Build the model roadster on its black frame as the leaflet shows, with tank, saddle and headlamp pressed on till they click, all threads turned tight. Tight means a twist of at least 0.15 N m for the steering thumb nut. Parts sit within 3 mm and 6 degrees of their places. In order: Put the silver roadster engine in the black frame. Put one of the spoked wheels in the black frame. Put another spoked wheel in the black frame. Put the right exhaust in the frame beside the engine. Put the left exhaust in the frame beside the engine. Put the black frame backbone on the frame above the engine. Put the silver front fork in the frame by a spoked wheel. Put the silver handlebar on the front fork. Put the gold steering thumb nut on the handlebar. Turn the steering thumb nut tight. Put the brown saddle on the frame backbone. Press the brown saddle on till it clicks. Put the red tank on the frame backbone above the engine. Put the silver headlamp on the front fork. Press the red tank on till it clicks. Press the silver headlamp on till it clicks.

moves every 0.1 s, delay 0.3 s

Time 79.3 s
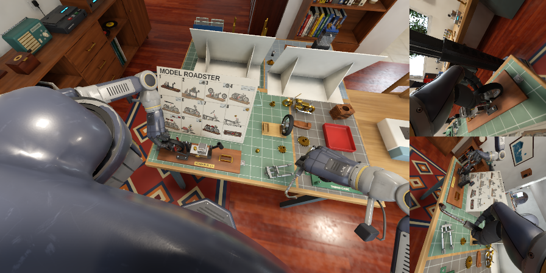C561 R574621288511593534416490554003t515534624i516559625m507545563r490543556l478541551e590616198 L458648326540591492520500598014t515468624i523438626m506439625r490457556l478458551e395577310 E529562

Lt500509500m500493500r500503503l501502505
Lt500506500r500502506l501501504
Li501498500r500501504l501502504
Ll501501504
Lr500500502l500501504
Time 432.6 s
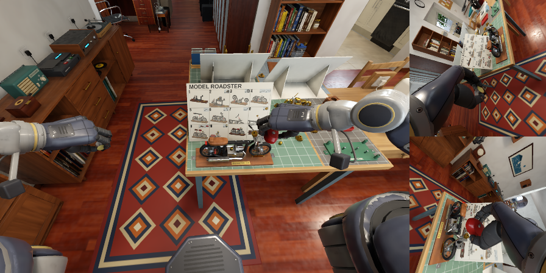C552 R550596328503593537406490532036t514521624i523572625m506572625r490543556l478542551e627557251 L421597316491593536413510451015t515467624i524438625m506437625r490457556l478458551e377576225 E495552

B499434528
B499434528
B500434528
B500436527
B500439526
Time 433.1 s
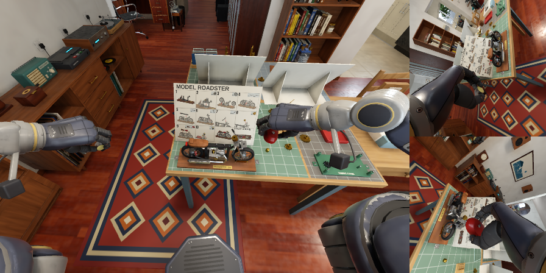C552 R550596328503593537406490532036t514521624i523572625m506572625r490543556l478542551e627557251 L421596316490593536413510451015t515467624i524438625m506437625r490457556l478458551e377576224 E495552

B499443524
B499447522
Rt503530490 B499452520
B500458518
B500465515
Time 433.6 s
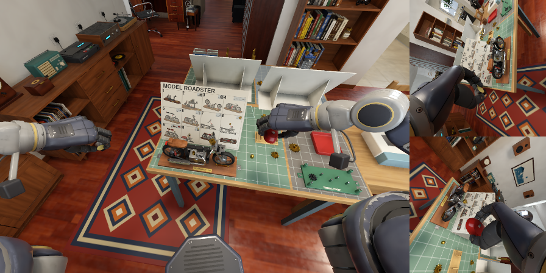C552 R549597328503593537406490532036t514521624i523572625m506572625r490543556l478542551e626557251 L421596316490593535413509451015t515467624i524438625m506437625r490457556l478458551e375576224 E495552

B500472512
B500479509
B499487505
hold
hold
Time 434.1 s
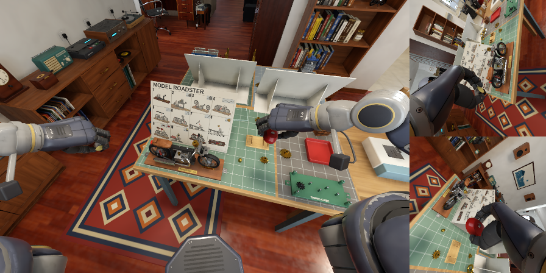C552 R547597326502593536406489532036t515521624i523572625m506572625r490543556l478542551e620555246 L419596314490593535413509451015t515467624i524438625m506437625r490457556l478458551e370576218 E495552

hold
hold
hold
hold
hold
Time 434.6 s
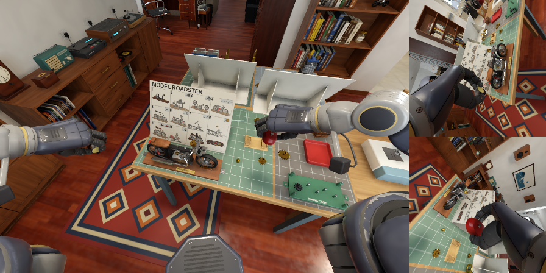C552 R547596325503593537406490532036t515521624i523572625m506572625r490543556l478542551e622555247 L419596313491593536413510451015t515467624i524438625m506437625r490457556l478458551e373577220 E495552

hold
hold
hold
R489505505499494499500 L499502502
R478509508498487498500
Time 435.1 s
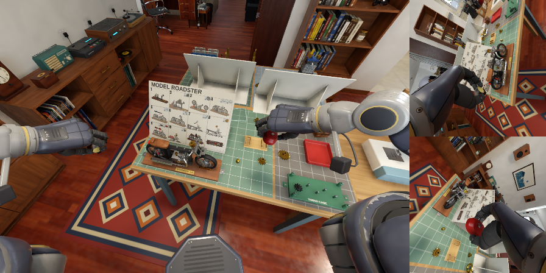C552 R547596325503593537406490532036t515521624i523572625m506572625r490543556l478542551e621555246 L419596313490593536413510451015t515467624i524438625m506437625r490457556l478458551e371577219 E495552

R467513511496481498500
R460515513496476498500e494511549
R456517513497474497500t504530491
R455517513497473497500
R455517513498472499500e478518550
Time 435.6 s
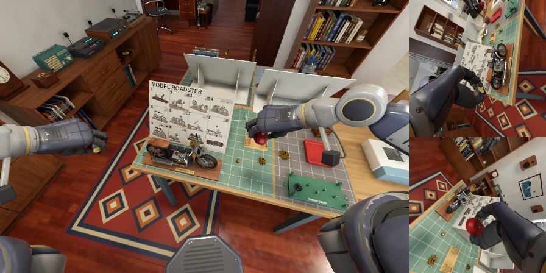C552 R537600328497594533401493511036t515521624i523572625m506572625r490543556l478542551e619558267 L419596313490593536413510451015t515467624i524438625m506437625r490457556l478458551e371577219 E495552

R456516513499472500500
R457516513499473499500
R457517513500473500500e463515540
R456518513501473501500e459514536
R456518513502473501500e457511532
